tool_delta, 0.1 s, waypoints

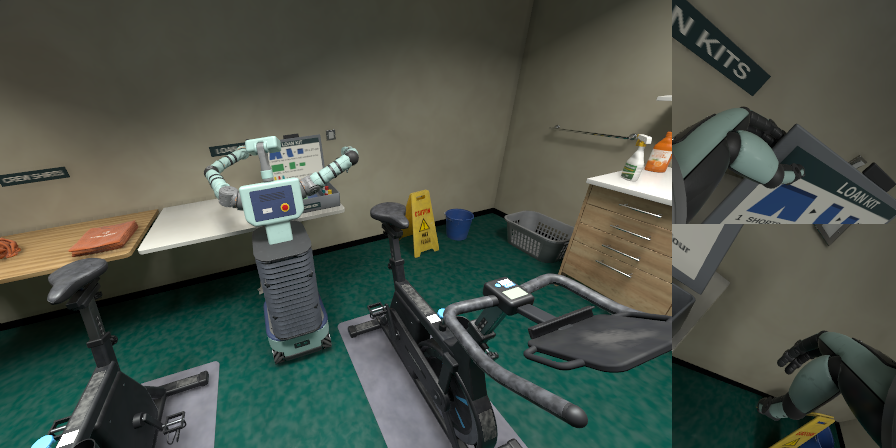R 37 621 2105, 1 99 12, 5 -12 99, 44, tips 13 11 105, 18 67 105, 3 67 105. L -571 401 2126, 89 1 45, 45 -13 -88, 21, tips 13 -23 105, 18 -57 105, 3 -57 105. Base. Camera 822, -4 46 89, 100 8 0

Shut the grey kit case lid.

R501499499500500500501t500499500i500500500m500500500 L497547492491502516499t500500500i500501500m500502500 B500500500
